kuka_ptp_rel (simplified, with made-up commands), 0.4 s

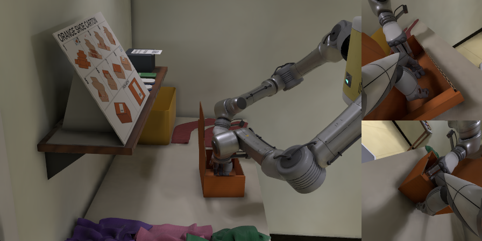R joints 19 53 -43 105 80 -46 -66, 530 -243 23, 26 7 -96, -2 100 7, 9, tips 17 40 133, 24 64 135, 7 65 135, -11 65 131. L joints 43 19 -69 90 59 -52 -21, 515 -98 18, 0 0 -100, 0 100 0, 38, tips 14 -22 133, 25 -77 134, 7 -76 134, -11 -79 132. Torso joints 850. Base. Camera 673 1338 803, 0 -94 -35, -100 -1 1

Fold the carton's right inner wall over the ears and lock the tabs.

R: PTP_REL {A1 -5.99, A2 -0.01, A3 2.04, A4 3.19, A5 -6.28, A6 11.34, A7 -7.87}
R: GRIP(9.1)
R: SET_thumb({thumb_x -0.5, thumb_y -1.6, thumb_z -0.3})
R: SET_index({index_x 0.3, index_y 1.0, index_z -0.4})
R: SET_middle({middle_x -0.9, middle_y 2.2, middle_z -0.6})
R: SET_ring({ring_x 0.0, ring_y 1.1, ring_z 0.3})
L: GRIP(23.4)
